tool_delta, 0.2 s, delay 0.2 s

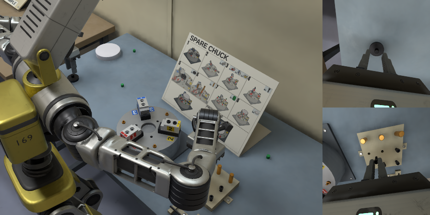R 129 944 746, 0 100 0, 74 0 -67, 10. L -402 974 1313, -1 100 0, 70 1 -72, 34. Base. Camera 1032, 0 68 74, 100 1 0

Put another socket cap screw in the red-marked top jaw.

R479403455500500453490 L500500500 B500500500
